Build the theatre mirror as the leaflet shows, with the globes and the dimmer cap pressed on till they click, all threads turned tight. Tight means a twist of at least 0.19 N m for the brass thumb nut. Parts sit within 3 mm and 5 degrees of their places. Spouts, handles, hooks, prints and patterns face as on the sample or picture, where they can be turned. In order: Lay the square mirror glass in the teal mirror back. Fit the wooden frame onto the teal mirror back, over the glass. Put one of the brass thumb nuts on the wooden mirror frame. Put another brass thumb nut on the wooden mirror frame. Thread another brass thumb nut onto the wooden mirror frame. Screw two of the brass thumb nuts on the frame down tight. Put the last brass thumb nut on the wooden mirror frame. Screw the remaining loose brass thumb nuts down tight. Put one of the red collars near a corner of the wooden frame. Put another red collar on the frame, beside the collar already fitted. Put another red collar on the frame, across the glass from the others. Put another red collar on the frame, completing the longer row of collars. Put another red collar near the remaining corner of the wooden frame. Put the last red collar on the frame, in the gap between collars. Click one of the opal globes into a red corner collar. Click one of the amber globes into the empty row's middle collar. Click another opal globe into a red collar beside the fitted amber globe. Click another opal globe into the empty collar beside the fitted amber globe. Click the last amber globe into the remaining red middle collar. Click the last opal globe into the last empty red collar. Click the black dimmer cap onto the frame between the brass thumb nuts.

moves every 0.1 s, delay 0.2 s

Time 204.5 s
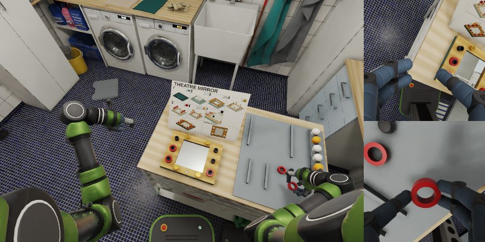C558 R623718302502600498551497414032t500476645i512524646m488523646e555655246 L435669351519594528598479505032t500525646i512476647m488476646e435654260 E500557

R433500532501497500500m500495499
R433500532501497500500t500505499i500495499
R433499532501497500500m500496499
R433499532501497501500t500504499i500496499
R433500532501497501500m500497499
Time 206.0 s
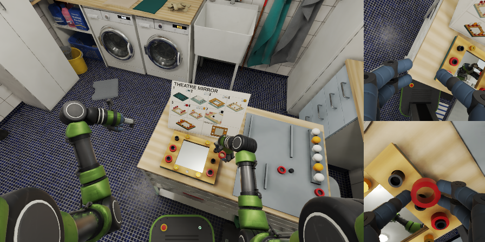C558 R544719342502600498561497421032t500475645i512524646m488523646e552655244 L435669351519594528598479505032t500525646i512476647m488476646e435654260 E500557

R433499533500497501500t500503499m500498499
R433499533500497501500i500498499
R433499532500497501500
R433499532501497501500t500505499i500496499m500496499
R435500531501497501500t500507498i500494499m500494499
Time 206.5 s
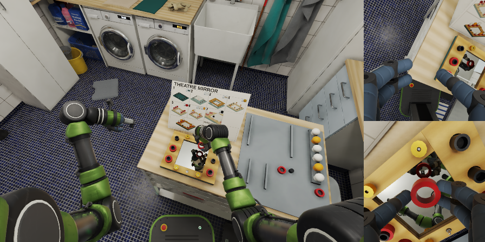C558 R518719355502600498564497423033t500475645i512525646m488524646e548654261 L435669351519594528598479505032t500525646i512476647m488476646e436654260 E500557

R437502530501497500500t500508498i500493499
R447507525
R462512518500498500500t500507499
R478514510t500505499i500495499m500495499
Rt500504499i500496499m500496499
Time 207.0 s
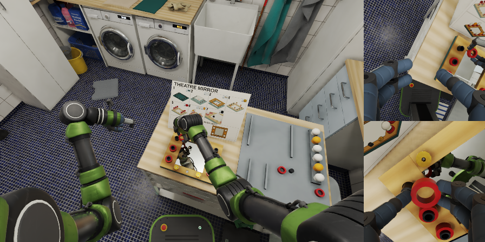C558 R493720367502600498567497426032t500475645i512524647m488523646e537648278 L435669351519594528598479505032t500525646i512476647m488476646e436654260 E500557

Rt500503499i500497499m500497499
R500501499501500501500t500502499i500498499m500498499
Rm500499500
Rt500503499i500497499
Rt500506499i500495499m500496499
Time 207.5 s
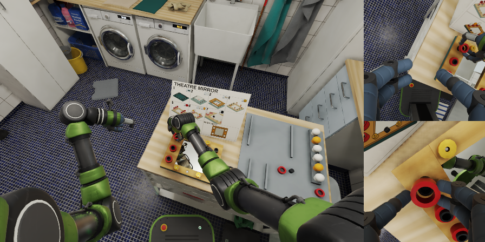C558 R489723369502600498567498426033t500474645i512524646m488523646e536646280 L435669351519594528598479505032t500525646i512476647m488476646e436654260 E500557

R500500499t500509498i500493498m500493498
R501502499
R501503498t500507498
R501503499i500494499m500495499
R500502499t500505499
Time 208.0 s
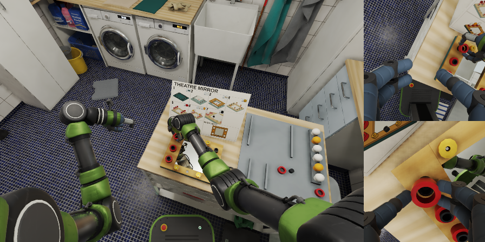C558 R489724369502600499567498426031t500476645i512524646m488523646e536646280 L435669351519594528598479505032t500525646i512476647m488476646e436654260 E500557

R500501499i500495499m500496499
R500501498t500504499
R501500498m500497499
R502500498t500504499i500496499
hold
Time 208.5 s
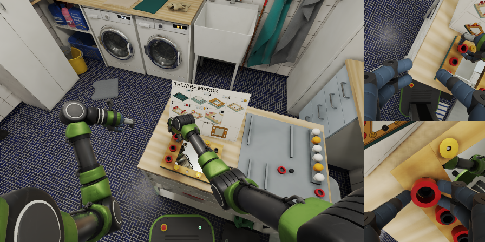C558 R489725369502600499567498426032t500475645i512524646m488523646e535646280 L435669351519594528598479505032t500525646i512476647m488476646e436654260 E500557

R502500500
R501502499
R500503499
hold
hold
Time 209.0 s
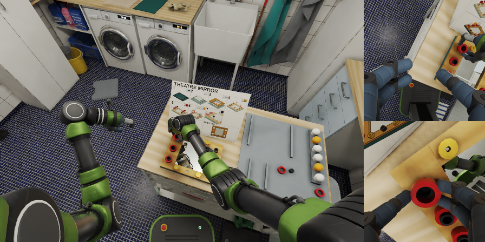C558 R489726369502600499567498426032t500475645i512524646m488523646e535646280 L435669351519594528598479505032t500525646i512476647m488476646e436654260 E500557

hold
hold
hold
hold
R502499499
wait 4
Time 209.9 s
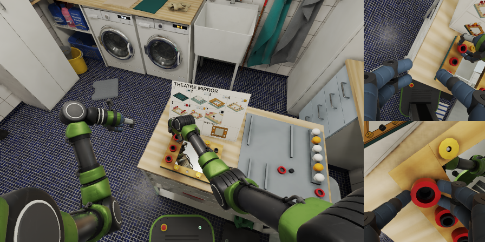C558 R489726369502600499567498426032t500475645i512524646m488523646e535646280 L435669351519594528598479505032t500525646i512476647m488476646e436654260 E500557

R501503499
R501507499
R501509499
R501509499
hold
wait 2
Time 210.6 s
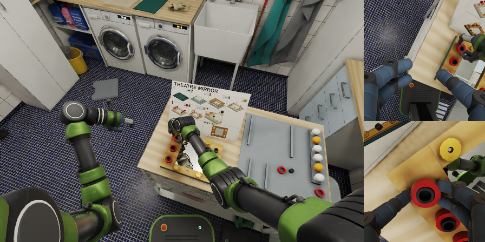C558 R490729368502600499567498426032t500475645i512524646m488523646e535646281 L435669351519594528598479505032t500525646i512476647m488476646e436654260 E500557

Rt500505499i500495499
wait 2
Rt500503500i500498500m500498500
Rt500501500i500501500m500500501
Rt500499500i500502500m500502500
Rt500497500i500503500m500503500
Rt500496500i500504500m500504500
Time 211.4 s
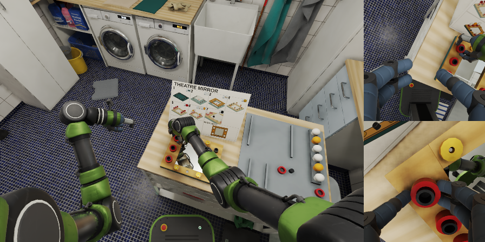C558 R489730369502600499567498426034t500474646i512526647m488524647e535646281 L435669351519594528598479505032t500525646i512476647m488476646e436654260 E500557

Rt500493500i500505500m500506500
Rt500493500i500505500m500506500
Rt500494500i500503500
Rt500498500
hold
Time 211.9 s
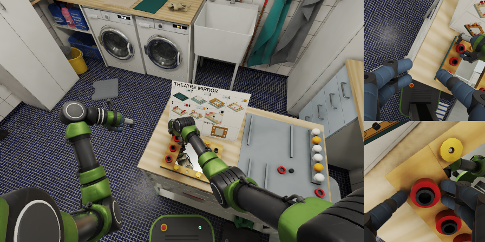C558 R490730369502600499567498426048t500466645i512531647m488531647e535646281 L435669351519594528598479505032t500525646i512476647m488476646e436654260 E500557

Rt500501500
hold
R501493499
R501482499
R510473496
R525470491500501500500
R543474485500502500500
R557483481500503500500
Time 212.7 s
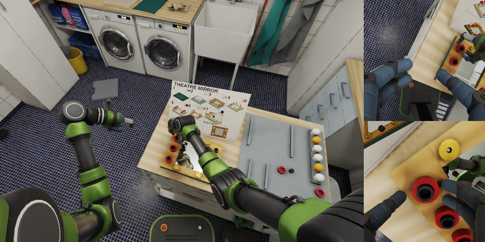C558 R491724368501600499567498426049t500466645i512532647m488532647e537648278 L435669351519594528598479505032t500525646i512476647m488476646e436654260 E500557

R566491478500504500500
R569497477500504500500
R570499477500504500500
R570500477499504500500
R570500477
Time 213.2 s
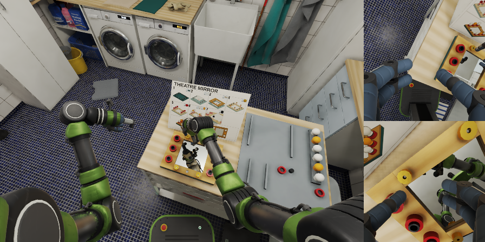C558 R513719361501600499564499423049t500467645i512532647m488532647e547653264 L435669351519594528598479505032t500525646i512476647m488476646e436654260 E500557

R570500477500504499500
R570499476500504499500
R570499476500504499500
R570499476500504499500
R570500476
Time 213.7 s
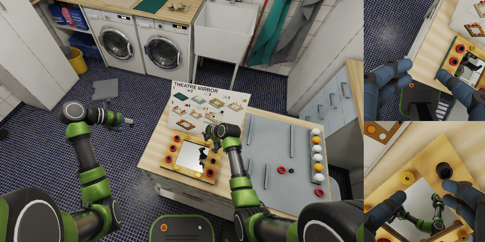C558 R541719353501600499560498420049t500467645i512532647m488532647e552655252 L435669351519594528598479505032t500525646i512476647m488476646e436654260 E500557

R570500476500503500500
R570499477500504500500
R570500477500504500500
R570500477500504499500
R570500477500504499500
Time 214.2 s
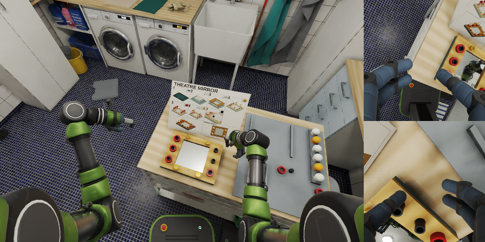C558 R569719344500600499556499417049t500467645i512532647m488532647e553655247 L435669351519594528598479505032t500525646i512476647m488476646e435654260 E500557

R570499477499504499500
R570499476499504499500
R570499477
R570499476500503499500
R570499477500504500500
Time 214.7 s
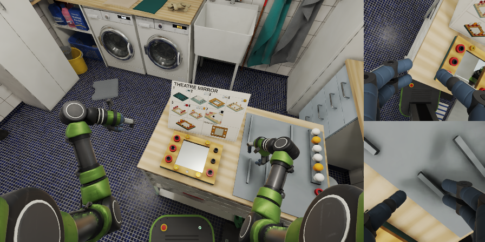C558 R597719335501600499551498414049t500467645i512532647m488532647e557655250 L435669351519594528598479505032t500525646i512476647m488476646e435654260 E500557

R568502477500504500500
R565507478500504500500
R553514482
R535520487499502499500
R518519493
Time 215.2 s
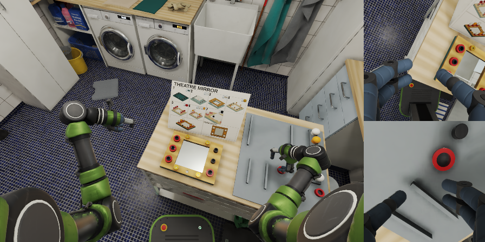C558 R623720326500600499547499412049t500467645i512532647m488532647e567653256 L435669351519594528598479505032t500525646i512476647m488476646e435654260 E500557

R507513496
hold
hold
hold
hold
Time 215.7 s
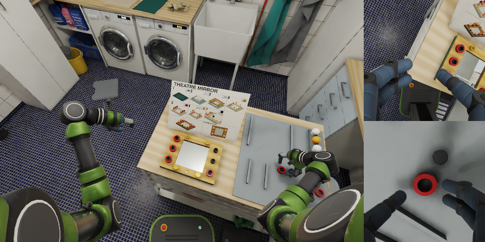C558 R630726324501600498546498411049t500467645i512532647m488532647e571653258 L435669351519594528598479505032t500525646i512476647m488476646e435654260 E500557

hold
hold
R499499499
R498499499
hold
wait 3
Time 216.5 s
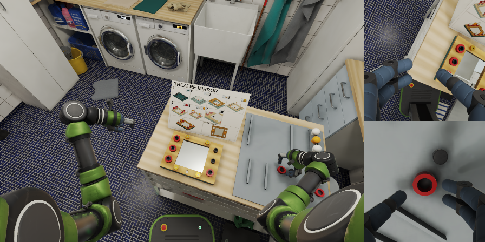C558 R630726324501600498546498411049t500467645i512532647m488532647e570653258 L435669351519594528598479505032t500525646i512476647m488476646e435654260 E500557

R500508500
R501516500
R501522500
R500521500
R500515500
hold
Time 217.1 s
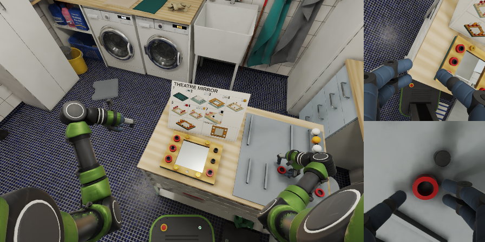C558 R630731324501600498546498411049t500467645i512532647m488532647e572652259 L435669351519594528598479505032t500525646i512476647m488476646e435654260 E500557

hold
R499500499
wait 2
Rt500505500i500495500m500495500
hold
Rt500505500i500495500m500495500
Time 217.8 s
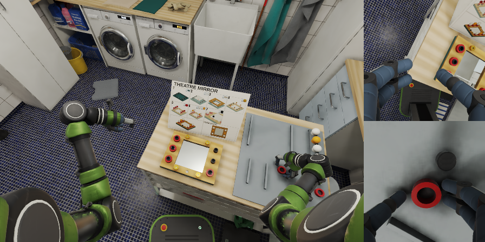C558 R630734324501600498546498411048t500467645i512531647m488532647e572652260 L435669351519594528598479505032t500525646i512476647m488476646e435654260 E500557

Rt500505500i500495500m500495500
Rt500509498i500494499m500493499
Rt500519494i500485496m500485496
Rt500520492i500484495m500484495
Rt500512496i500489497m500490497
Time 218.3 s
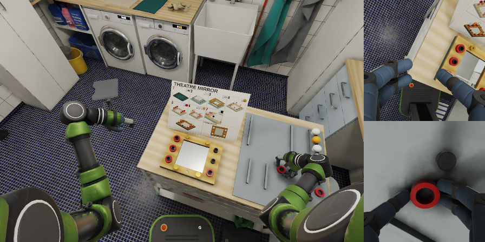C558 R630734324501600498546498411033t500475645i512525647m488524647e572652260 L435669351519594528598479505032t500525646i512476647m488476646e435654260 E500557

R499493499t500505499i500494499m500495499
R498483499
R490473502t500505499
R476467506t500505499i500494498
R459470511m500496499
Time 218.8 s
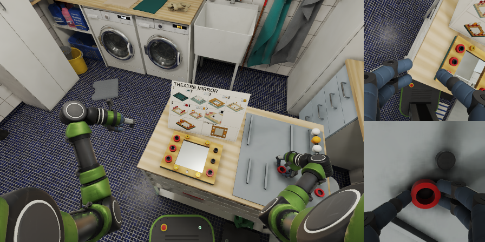C558 R630731324501600498546498411032t500476645i512524647m488524646e571652259 L434669351519594528598479505032t500525646i512476647m488476646e435654260 E500557

R446479515t500504499i500495499
R437489517
R433495519
R431497519
R431498519
